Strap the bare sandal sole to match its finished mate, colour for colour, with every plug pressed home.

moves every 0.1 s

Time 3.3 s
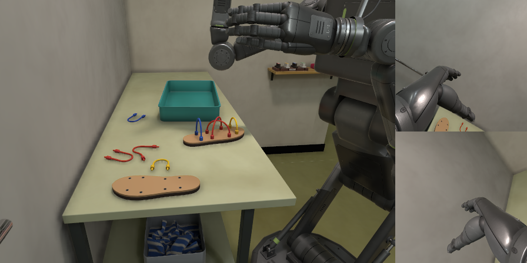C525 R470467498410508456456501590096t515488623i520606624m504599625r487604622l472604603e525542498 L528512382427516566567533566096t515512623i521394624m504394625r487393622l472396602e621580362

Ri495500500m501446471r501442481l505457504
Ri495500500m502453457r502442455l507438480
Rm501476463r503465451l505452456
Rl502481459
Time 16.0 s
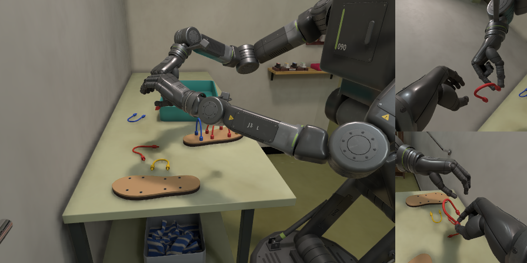C525 R477570456499598479431484430000t515535624i516555625m506545562r490543556l478542551e553551528 L471562436430549552542587474027t515475625i521432625m504432625r488432622l472429609e579565360

hold
L502501500501500499500
L503504501
Rt503512496 L504509503503499497500
L505512505504499495500
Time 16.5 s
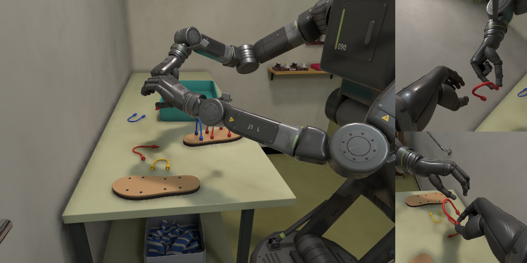C525 R477570456499598479431484430000t515535624i516555625m506545562r490543556l478542551e553551528 L472564436431550552543587475027t515475625i521432625m504432625r488432622l472429609e579566361

L506516508505498494500
L506517509504498494500
L506517512504499495500
L504512512503499496500
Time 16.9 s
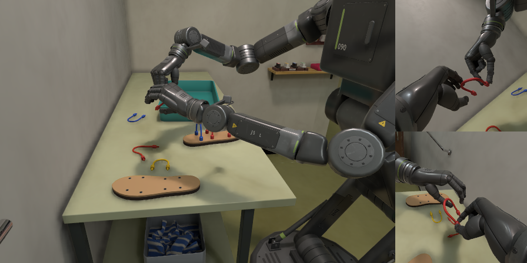C525 R477570456499598479431484430000t516535624i516555626m506545562r490543556l478542551e553551528 L474571440434552554551584482027t515475625i521432625m504432625r488432622l472429609e582571366

L502509512
L501505510
L501502507
L501500505
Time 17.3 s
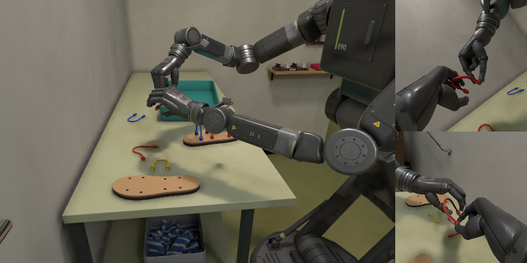C525 R477570456499598479431484430000t516535624i516555626m506545562r490543556l478542551e553551528 L474574444435552555553583483027t515475625i521432625m504432625r488432622l472429609e583572371

L501499502
hold
hold
Lt500496500i500502500m500503500r500503500l500503500
L501499500t500494500i500504500m500505500r500505500l500505500
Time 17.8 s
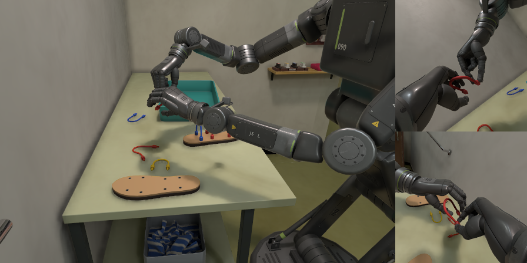C525 R477570456499598479431484430000t516535624i516555626m506545562r490543556l478542551e553551528 L474574445435552555553583483027t515474625i521432625m504432625r488432622l472430609e583572372

L500499501i500504500m500505500r500505500l500505500
L500500501t500495500i500505500m500505500r500505500l500505500
L500500501t500495500i500505500m500505500r500505500l500505500
Lt500495500i500505500m500505500r500505500l500505500
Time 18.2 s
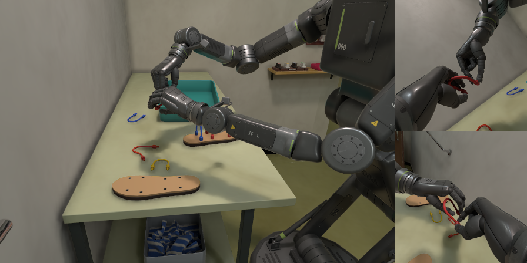C525 R477570456499598479431484430000t516535624i516555626m506545562r490543556l478542551e553551528 L473574446435552555553583483013t515467625i521439625m504440625r488439622l472437609e582572372

Lt500495500i500505500m500505500r500505500l500505500
Lt500495500i500505500m500505500r500505500l500505500
Lt500500499i500505500m500501500r500505500l500505500
Lt500495498i500502499m500502499r500505500l500505500
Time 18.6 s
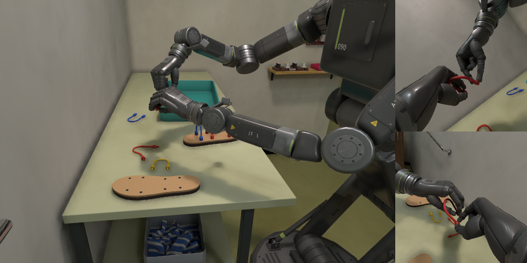C525 R477570456499598479431484430000t516535624i516555626m506545562r490543556l478542551e553551528 L473574446435552555553583483006t515465625i521443626m504443626r488446622l472444609e582572373

Lt501486496i500505498m500504498
Rt500506499i501494498 Lt502483494i499505497
Rt499500500i500499500 Lt501485495i499506498m500505498
Rt500499500i500501500 Li499508497m501506497r500501500l501501500
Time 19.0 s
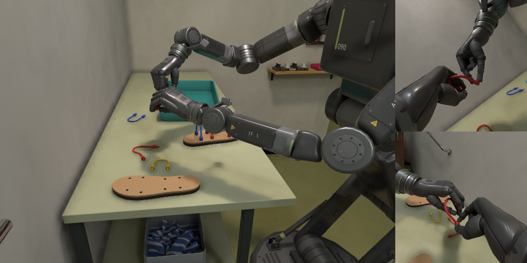C525 R477570456499598479431484430001t516534624i516555626m506545562r490543556l478542551e553551528 L473574446435552555553583483003t516461624i521443625m504443626r488449622l472447609e582572373

Rt500499500i500501500 Li500509497m501507497
R501496500t501498500i500502500
R501491501t500497500i499503500
R502484502t500492500i499511500m500499504r500500503l501498502
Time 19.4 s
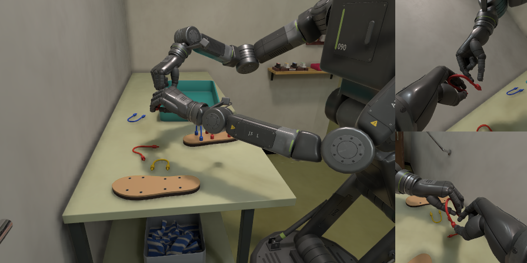C525 R477569457499598479431484430005t516532624i516558626m506545563r490543556l478542551e553550528 L473574446435552555553583483003t516461624i522443625m504443626r488450622l473448609e582572373

R502477503t499487500i499515499r500499504l500499503 L501499498500500499500
R503476500501498502500t500483500i500518499m500499508r500498507l501498506 L500499493498501498500
R506480495502496505500t500482500i500518500m500500505l500499504 L499500485496502496500
R510492486504494508500t500482500i500518500m500500506r500501503 L497502476492503494500
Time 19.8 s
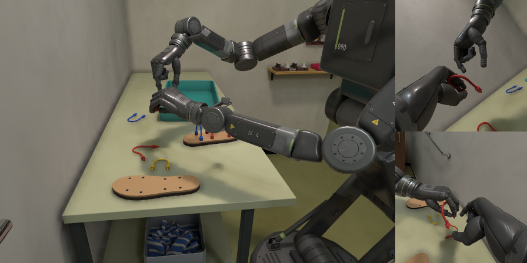C525 R478561457497598479433483428032t515514624i515578625m507543570r490541563l479540556e551548529 L473575444437555554555582481003t516461624i522444625m504443626r488450622l473448609e581570369

R513503477506491511500t500482500i500517500r500500502l500500502 L496505467489504491500
R516512471507489513500i500512500r500500502 L495505461486505489500t501486495i499509497
R517517468508488515500t500495500m500500501r500499502 L494507457485506487500t501484494i499510496m500508496
R517517469507488515500l501500501 L495507457485505487500t501482493i499511496
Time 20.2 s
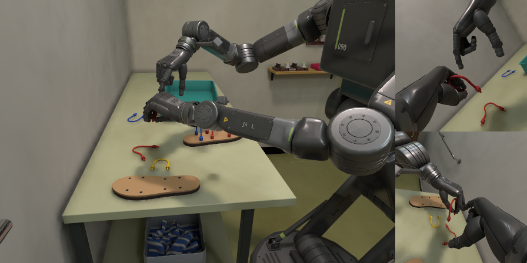C525 R483564448483598487446479419059t515496624i515596625m506543574r490541565l478540558e552550527 L472578430448571547563569464003t516461624i522444625m504443626r488450622l473448609e572553351

R515516472506489513500t500501500 L495506461487504488500
R514515475506490512500 L496506466488504489500t501484494i498509496
R514514476505491511500 L496505468488504490500i498509496
R514514476505491511500 L496506467488504490500t500488496i499507497m501507497
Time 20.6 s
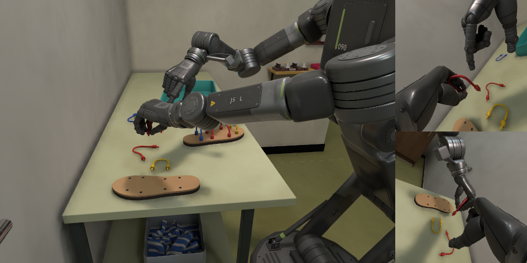C525 R487571438468594491461479410058t515497624i515596625m506543574r490540566l479540559e553554524 L470581416462585537570553451002t515461624i521444625m503444626r488450622l473448609e563524343

R514515476506490512500 L496506466487504490500e481435524
R515516473507489513500 L495507462486505489500e483447532
R516518470507488515500 L495508459485506488500e486466534
R518520467507487515500 L495510460485506487500e490486528
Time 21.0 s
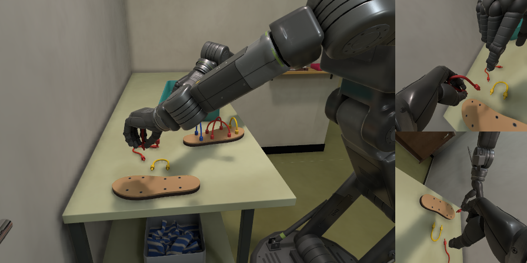C525 R491576429456590493475481405058t515497624i515596625m506543574r490540566l479540559e554558520 L468584404474593526572537441003t515462624i521444625m504444626r488450622l473448609e556504353

R518520467507487516500 L496514464486504488500t501486495e494506519
R517520468508487516500 L498520472489503491500e495522511
R518521468508487516500 L499525480492502494500t500487496e496529510
R517520468508488515500 L500527491496501497500e498531509
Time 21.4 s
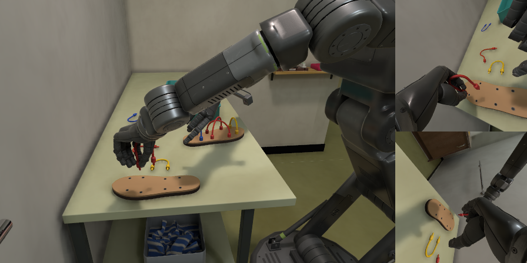C525 R497584415438578492498489401058t515497624i515596625m506543574r490540566l479540559e556562513 L467591390489599511572515432003t515461624i521444625m504444626r488450622l473448609e554509358

R517522470507488515500 L501527497e500531506
R515523474506489513500 L502521500
R512526479505491511500 L501513500
R509527486503494507500
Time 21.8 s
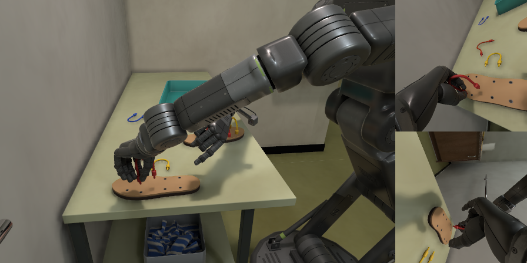C525 R503593405426567489513498401058t515497624i515596625m506543574r490540566l479540559e558566507 L467600389490599509572513432003t515462625i521444625m504444626r488450622l473448609e555518360

R505526492502497504500 L501501501
R503521498
R501514499
R501507501
